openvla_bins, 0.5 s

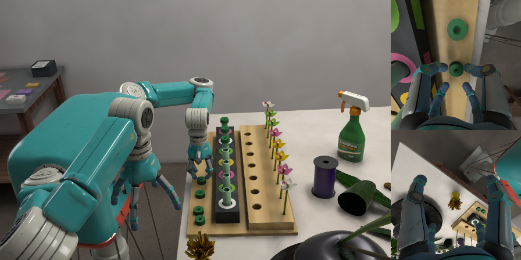R -109 159 900, 7 88 48, 20 -48 85, 126, tips 0 -73 123, 72 0 123, 0 72 123, -72 0 123. L 20 149 1437, 7 88 48, -74 36 -56, 43, tips 0 28 123, 28 0 123, 0 -28 123, -28 0 123. Base. Camera 869, -7 -88 -47

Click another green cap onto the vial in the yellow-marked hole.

128 128 128 128 128 128 255 128 128 128 128 128 128 128 128 128 128 128 128 129 140 134 128 128 128 66 128 124 128 124 128 128 128 133 128 131 128 128 128 128 128
